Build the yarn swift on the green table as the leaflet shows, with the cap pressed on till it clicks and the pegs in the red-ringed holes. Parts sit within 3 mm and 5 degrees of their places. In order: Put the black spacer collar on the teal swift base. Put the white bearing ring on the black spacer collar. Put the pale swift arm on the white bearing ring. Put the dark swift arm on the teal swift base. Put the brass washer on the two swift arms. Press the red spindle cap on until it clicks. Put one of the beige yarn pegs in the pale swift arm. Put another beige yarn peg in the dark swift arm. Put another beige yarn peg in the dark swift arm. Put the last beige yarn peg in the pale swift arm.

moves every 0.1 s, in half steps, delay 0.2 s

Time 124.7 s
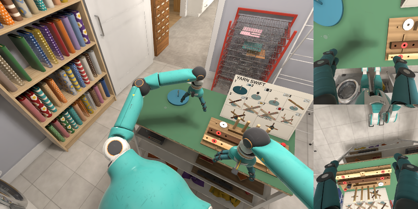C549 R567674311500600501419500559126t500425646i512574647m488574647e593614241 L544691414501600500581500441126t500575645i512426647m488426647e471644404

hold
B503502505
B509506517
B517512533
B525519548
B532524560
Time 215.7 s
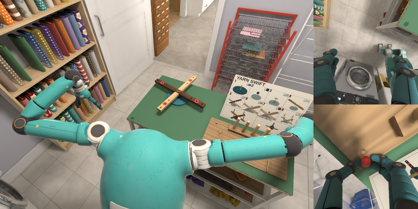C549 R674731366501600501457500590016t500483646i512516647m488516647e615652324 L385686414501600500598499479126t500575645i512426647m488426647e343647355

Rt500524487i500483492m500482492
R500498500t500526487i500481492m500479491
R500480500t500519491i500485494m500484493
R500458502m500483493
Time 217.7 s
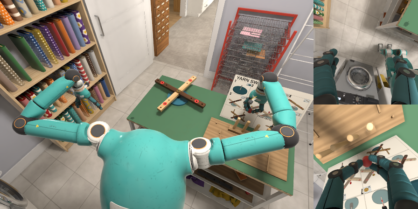C549 R625696406500600501439500579012t500486644i512514646m488515646e614648331 L385686414501600500598499479126t500575645i512426647m488426647e343647355

R411504565500482502500
R413508564500482502500
R413508564502482502500
R413508564502482500500
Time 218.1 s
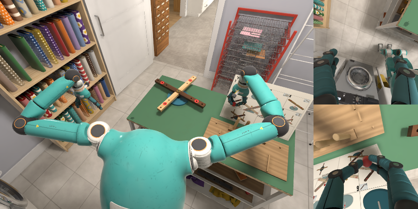C549 R604696422500600501428499569012t500486644i512514646m488515646e612651348 L385686414501600500598499479126t500575645i512426647m488426647e343647355

R411508563500482500500
R411510563500484502500
R411510565502482502500
R413510566502482500500
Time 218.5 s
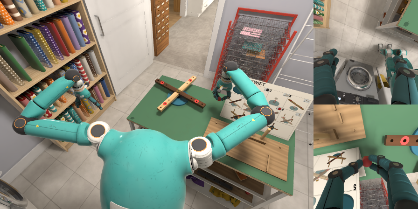C549 R587698433499600501420499560012t500486644i512514646m488515646e608653360 L385686414501600500598499479126t500575645i512426647m488426647e343647355

R413510566502482500500
R413512564502482500500e443504571
R411512563502482500500e437500566
R411510563502482500500
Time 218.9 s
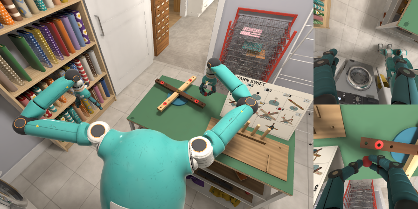C549 R568700447499600501413498549012t500486644i512514646m488515646e598656377 L385686414501600500598500479126t500575645i512426647m488426647e343647355

R411512565502482500500
R415512564502482500500
R416514562502484500500t500519491i500484493m500482492
R420514559502484500500
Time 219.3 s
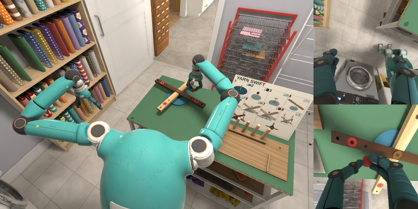C549 R549702461498600502407498537012t500486644i512514646m488515646e583656391 L385686414501600500598500479126t500575645i512426647m488426647e343647355

R430512550502486500500
R444514541502488500500t500522489i500482492m500479491
R462516530t500521489m500480491
R478516518t500518492i500485494m500483493
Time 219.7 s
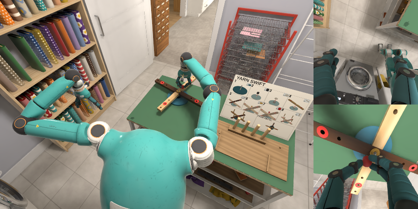C549 R533705473497600502404497527012t500486644i512514646m488515646e563658402 L385686414501600500598499479126t500575645i512426647m488426647e343647355

R490510508
R498506502
hold
R500500500
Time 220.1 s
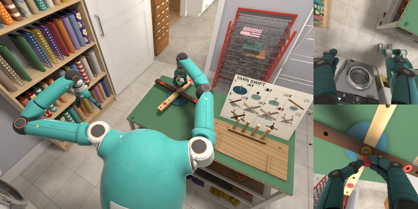C549 R529708476497600503403497525012t500486645i512514646m488515646e554659405 L385686414501600500598499479126t500575645i512426647m488426647e343647355

hold
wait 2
R497502491
R495504483498500502500
R495504481
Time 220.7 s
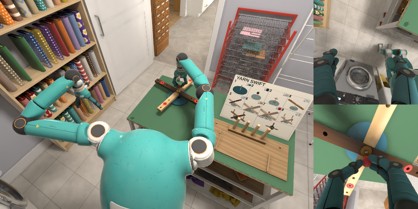C549 R529708476497600503403497525012t500486645i512514646m488515646e555659404 L385686414501600500598499479126t500575645i512426647m488426647e343647355

R497502485
R497504491
R500508498
R500510500
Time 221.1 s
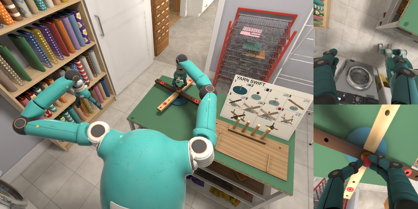C549 R528709473497600502403496525012t500486645i512514646m488515646e558660404 L385686414501600500598499479126t500575645i512426647m488426647e343647355

R500508500
R500504502
hold
R498502500
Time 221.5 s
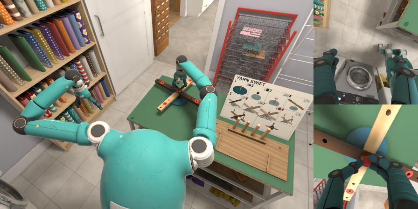C549 R528711473497600502403496525012t500486645i512514646m488515646e559661404 L385686414501600500598499479126t500575645i512426647m488426647e343647355

R496502497
R501502496
R503502496t500520490m500482492
R502504500t500519491m500483493
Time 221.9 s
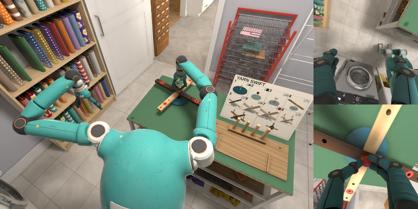C549 R528711472497600502403496525012t500485645i512514646m488515646e560661403 L385686414501600500598499479126t500575645i512426647m488426647e343647355

R500504502t500521490i500484493m500481492
hold
Rt500518491i500486494m500483493
R500500500
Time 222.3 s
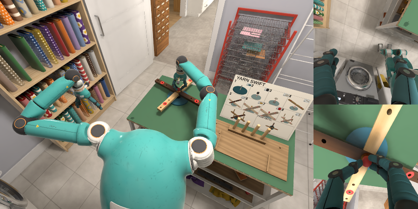C549 R528711473497600502403496525012t500485645i512514646m488515646e559661403 L385686414501600500598499479126t500575645i512426647m488426647e343647355

hold
R500502500
R500506500
R500510500
R500510500
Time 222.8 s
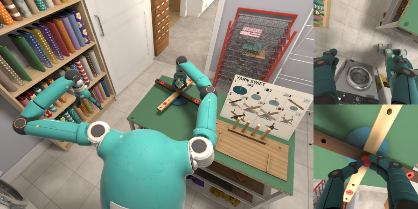C549 R528712473497600502403496525012t500485645i512514646m488515646e559661403 L385686414501600500598499479126t500575645i512426647m488426647e343647355

R500510500
R500512500t500521490i500484493m500481492
R500514500t500524488i500481492m500479490
R500516500t500527486i500479491m500477489
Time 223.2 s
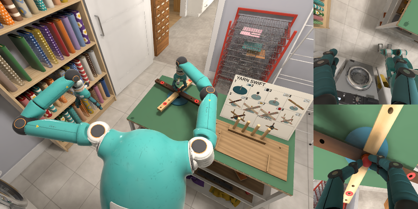C549 R528713473497600502403496525012t500485644i512514646m488515646e560662403 L385686413501600501598499479126t500575645i512426647m488426647e343647355

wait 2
Rt500526486i500480490
R500508500
R500502500
R500498500
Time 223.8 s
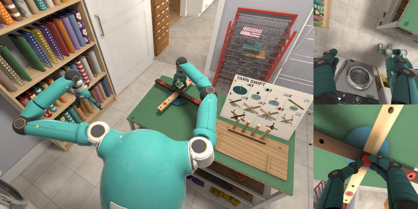C549 R528713473497600502403496525011t500486644i512513645m488515645e560662403 L385686413501600500598499479126t500575645i512426647m488426647e343647355

R500496500
R500496500t500524488i500481492m500478490
Rt500518492i500486494m500483493
R500496500t500521490i500484493m500481491
Rt500523488i500481491m500479490
Rt500519491i500485494m500483493
Rt500507497i500495498m500494498
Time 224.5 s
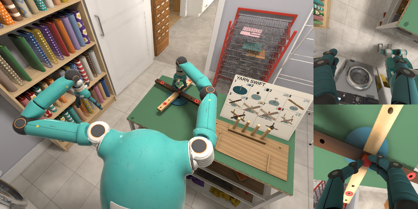C549 R528713473497600501403497525012t500485644i512514646m488515646e559662403 L385686414501600500598499479126t500575645i512426647m488426647e343647355

Rt500499500i500501500m500501500
Rt500498500i500502500m500502500
Rt500497500i500503500m500503500
Rt500496500i500504500m500504500
Rt500493500i500507500m500506500
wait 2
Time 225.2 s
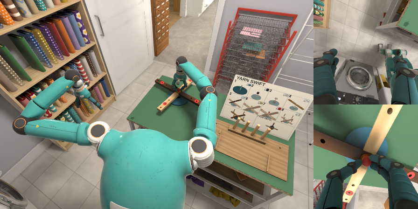C549 R528712473497600502403496525019t500482645i512517646m488518646e559661403 L385686414501600500598499479126t500575645i512426647m488426647e343647355

Rt500498500
R500498500i500501500m500501500
R502480498
R509462497
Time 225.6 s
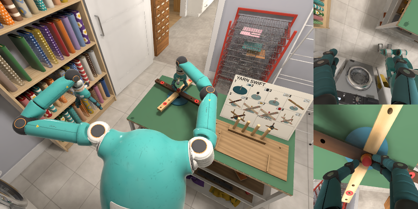C549 R528712473497600502403496525030t500476645i512523646m488523646e559661403 L385686414501600500598499479126t500575645i512426647m488426647e343647355

R530454489500498500500
R553454479500496500500
R572450472506486501500
R581446468510474502500
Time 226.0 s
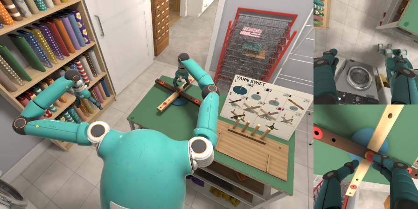C549 R534703470497600502403496524031t500476645i512523646m488524646e565657401 L385686414501600500598499479126t500575645i512426647m488426647e343647355

R586444463510468502500
R584446460510468502500
R583452454510468500500
R583456448510468500500
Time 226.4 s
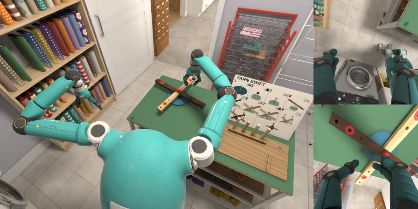C549 R552691463495599509400495502031t500476645i512523646m488524646e583652391 L385686414501600500598499479126t500575645i512426647m488426647e343647355

R581462444512468500500
R582466440513470498500
R581470435509474497500
R579472433506480499500
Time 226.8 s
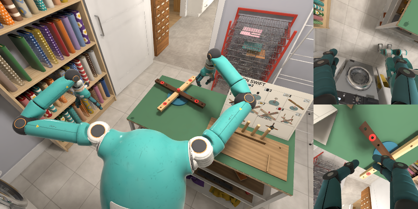C549 R570683451493598518402497478031t500476645i512523646m488524646e599650374 L385686414501600500598499479126t500575645i512426647m488426647e343647355

R578474431
R576478428
R576480426
R576482426
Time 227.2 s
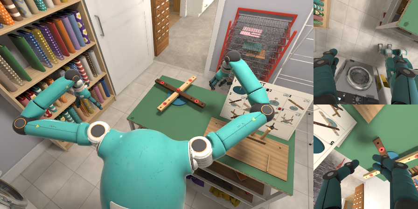C549 R586677436492598520405499470031t500476645i512523646m488524646e608649357 L385686414501600500598499479126t500575645i512426647m488426647e343647355

R577484424
R577488424
R577490424
R577494424
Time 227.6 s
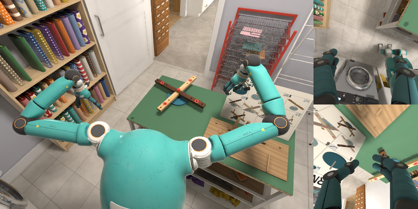C549 R603674420492598520405499470031t500476645i512523646m488524646e613647340 L385686414501600500598499479126t500575645i512426647m488426647e343647355

R575500424
R575506424
R575512424
R575518424
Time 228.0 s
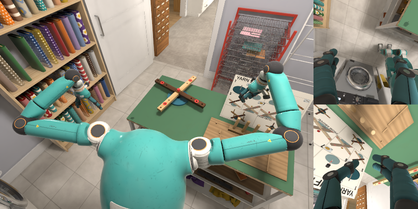C549 R619674404492598520405499470031t500476645i512523646m488524646e613644323 L385686414501600500598499479126t500575645i512426647m488426647e343647355

R572528428500498500500
R570538429e489494447
R567550431
R560558438
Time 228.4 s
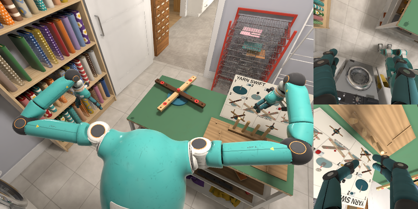C549 R633679390492598520405498469031t500476645i512523646m488524646e611642312 L385686414501600500598499479126t500575645i512426647m488426647e343647355

R548574450
R535586464
R518584481
R505576493
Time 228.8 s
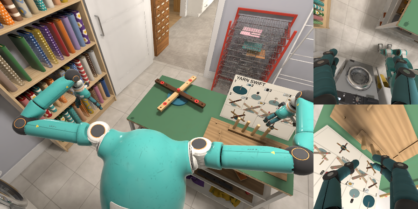C549 R645695377492598520405498469031t500476645i512523646m488524646e609641303 L385686413501600500598499479126t500575645i512426647m488426647e343647355

R500560500
R500546500
R500524500
R500510500
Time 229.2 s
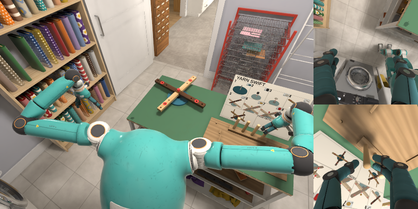C549 R646709376492598520405499469031t500476645i512523646m488524646e609641304 L385686414501600500598499479126t500575645i512426647m488426647e343647355

hold
hold
hold
R499500496e501506494
R499500494
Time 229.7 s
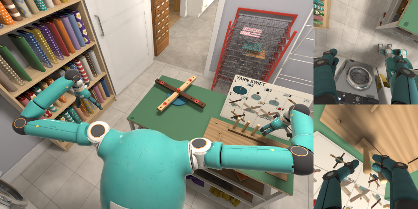C549 R646710376492598520405499469031t500476645i512523646m488524646e609641304 L385686414501600500598499479126t500575645i512426647m488426647e343647355

hold
R500500498
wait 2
Rt500503500i500496500m500496500
hold
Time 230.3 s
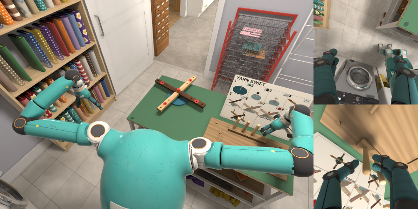C549 R646710375492598520405499469031t500476645i512523646m488524646e609642303 L385686414501600500598499479126t500575645i512426647m488426647e343647355

Rt500503500i500496500m500496500
Rt500503500i500496500m500496500
Rt500503500i500496500m500496500
Rt500503500i500496500m500496500
Rt500503500i500496500m500496500
Rt500503500i500496500m500496500
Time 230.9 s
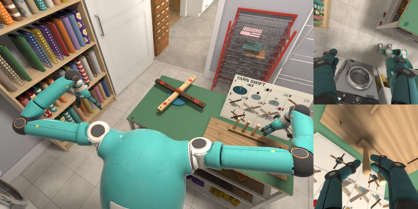C549 R646710375492598520405499469021t500480645i512518646m488518646e609642303 L385686414501600500598499479126t500575645i512426647m488426647e343647355

Rt500503500i500496500m500496500
Rt500503501i500496500m500496500
Rt500503501i500496500m500496500
Rt500504500
Rt500510496i500493497m500493497
Rt500520490i500485493m500485493
R500490500t500524486i500481490m500481490
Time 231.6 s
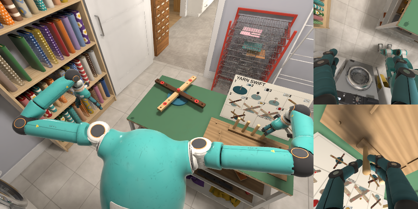C549 R646710375492598520405499469009t500485646i512512647m488512647e609642303 L385686414501600500598499479126t500575645i512426647m488426647e343647355

R500470500t500521488i500483492m500483492
R498446500t500522488i500481491m500482492
R494428499t500522488i500480491
R477424492t500523488i500480490m500481491
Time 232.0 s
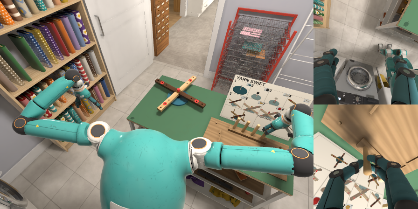C549 R646706375492598520405498469005t500488644i512510646m488510646e608641302 L385686414501600500598499479126t500575645i512426647m488426647e343647355

R450426483
R425436478e478492453
R411448478
R405464487t500522488
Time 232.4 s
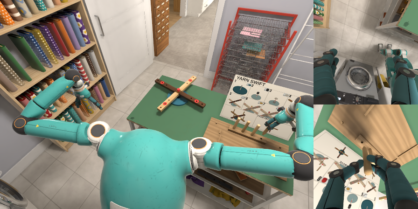C549 R638690373493598520405499469004t500488644i512510646m488510646e605639295 L385686414501600500598499479126t500575645i512426647m488426647e343647355

R398476502
R395484520498500502500e495498493
R397490532e508502512
R397496540497500504500e515502527
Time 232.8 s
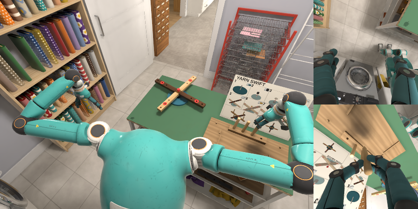C549 R620683371493598520405499469004t500488644i512510646m488509646e601637289 L385686413501600500598499479126t500575645i512426647m488426647e343647355

R400500545e521502540
R404502550
R405502552500500502500
R407506554
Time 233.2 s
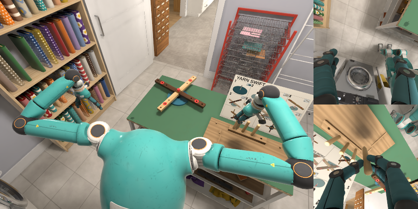C549 R596682380492598518405498470004t500488644i512510646m488509646e605637297 L385686414501600500598499479126t500575645i512426647m488426647e343647355

R409506557
R406504558500500502500t500521489i500481491m500482492
R406504558497502504500
R408506559
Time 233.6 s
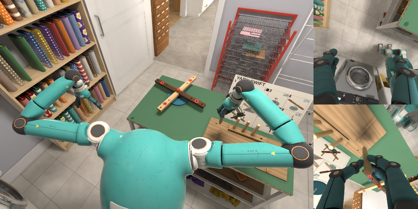C549 R578683390492598517405498470004t500488644i512510646m488509646e610640312 L385686414501600500598499479126t500575645i512426647m488426647e343647355

R410506561e494532637
R410506561e478524632
R409504563500500500500e464520632
R409506563498500502500e456516622
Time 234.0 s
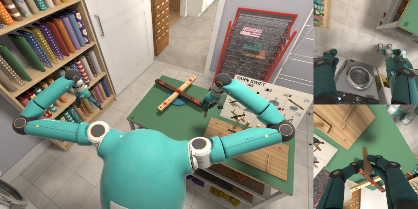C549 R559684402491598516405496470004t500488644i512510646m488509646e613648341 L385686414501600500598500479126t500575645i512426647m488426647e343647355

R411506563t500520490m500483492
R413506564
R413506564500500500500
R415506566
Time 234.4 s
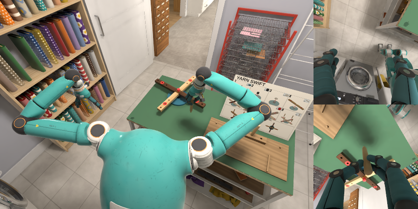C549 R539685415490598515405495470004t500488644i512510646m488509646e604651367 L385686414501600500598500479126t500575645i512426647m488426647e343646355

R415508566500502502500
R418508562
R420508563500500502500
R427508556
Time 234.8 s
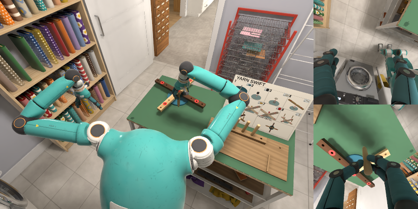C549 R521686430490599513404494471005t500488644i512510646m488509646e588653386 L385686414501600500598500479126t500575645i512426647m488426647e343647355

R439510548500500500500
R455512535
R471516523
R484514511
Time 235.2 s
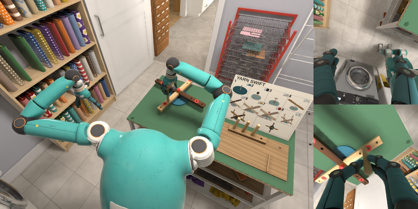C549 R504688442489599512404493471005t500488644i512510646m488509646e570654398 L385686414501600500598500479126t500575645i512426647m488426647e343647355

hold
R500502500
hold
hold
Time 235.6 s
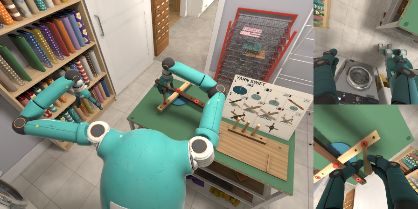C549 R501691445489599512404493471005t500488644i512510646m488509646e568654399 L385686414501600500598499479126t500575645i512426647m488426647e343647355

R500500500
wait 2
R500502498
R501504494502500502500
R503506492504500503500
R503506492504500503500
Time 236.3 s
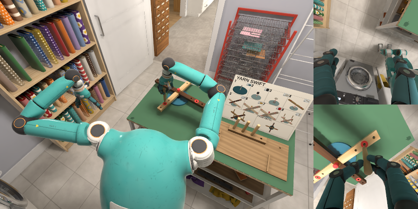C549 R501691445489599513404493471005t500488644i512510646m488509646e568655399 L385686414501600500598499479126t500575645i512426647m488426647e343647355

R501506492502500502500
R501506492501500504500
R501506494
R502508498
